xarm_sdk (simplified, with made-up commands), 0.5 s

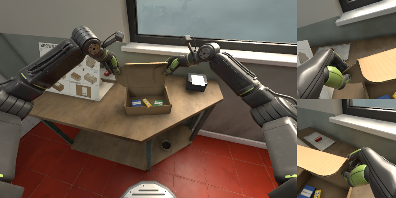R 620 -86 169, -6 63 -77, 99 14 3, 0, tips 16 43 122, 27 57 125, 4 56 124, -12 54 122, -28 56 109. L 604 155 182, 11 -27 -96, -97 -23 -5, 0, tips 15 -37 123, 21 -49 124, 4 -49 124, -13 -48 122, -27 -49 109. Base. Head 0 44. Camera 106 0 460, 72 0 -69, 0 -100 0
right.set_servo_cartesian([619.8, -85.7, 168.8, 177.7, -39.3, 99.5])
right.set_gripper_position(0)
right.move_thumb(16.2, 42.7, 121.6)
right.move_index(27.3, 56.8, 124.8)
right.move_middle(4.1, 55.8, 123.6)
right.move_ring(-12.2, 54.3, 121.5)
right.move_little(-27.9, 56.0, 109.4)
left.set_servo_cartesian([604.2, 155.0, 182.4, -177.2, -16.6, -77.4])
left.set_gripper_position(0)
left.move_thumb(14.8, -37.3, 122.8)
left.move_index(20.6, -49.0, 124.5)
left.move_middle(3.7, -48.8, 124.3)
left.move_ring(-12.8, -48.0, 121.6)
left.move_little(-27.5, -49.1, 109.2)
base.move(0.0, 0.0, 0.0)
head.move(0.0, 43.5)

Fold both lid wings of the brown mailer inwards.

right.set_servo_cartesian([617.8, -82.2, 168.5, 178.1, -39.1, 99.5])
right.move_thumb(17.2, 73.7, 104.5)
right.move_index(20.3, 38.8, 116.8)
right.move_middle(4.4, 48.4, 120.2)
right.move_ring(-12.2, 54.2, 121.5)
right.move_little(-27.8, 55.4, 109.4)
left.set_servo_cartesian([589.4, 145.9, 183.5, -180.2, -21.5, -57.2])
left.move_thumb(16.8, -70.0, 105.6)
left.move_index(18.8, -28.0, 112.4)
left.move_middle(4.9, -39.5, 119.1)
left.move_ring(-11.3, -41.9, 118.6)
left.move_little(-27.5, -49.2, 109.2)
base.move(0.2, 0.0, 0.0)
